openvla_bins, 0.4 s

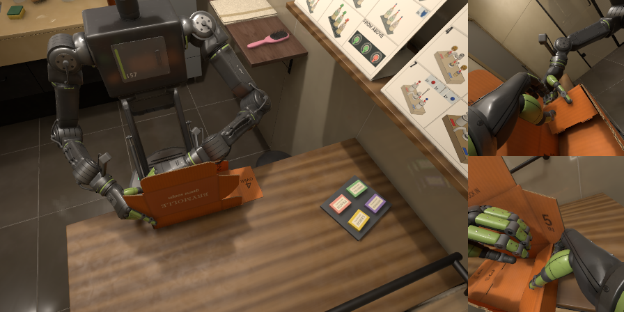R -255 159 920, 83 21 52, 20 75 -62, 69, tips 19 -10 123, 15 104 124, 6 43 74, -10 40 66, -21 39 60. L -229 99 902, -43 73 54, 82 7 57, 40, tips 15 -20 124, 20 -74 126, 4 -75 125, -12 -78 122, -27 -79 109. Base. Camera 1734, 3 -59 -81

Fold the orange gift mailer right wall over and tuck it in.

128 128 128 128 128 128 181 126 128 128 128 128 128 128 128 128 128 128 128 128 128 128 112 145 142 128 128 128 90 128 128 129 129 132 129 128 133 128 128 132 128 128 131 128 128 128 128
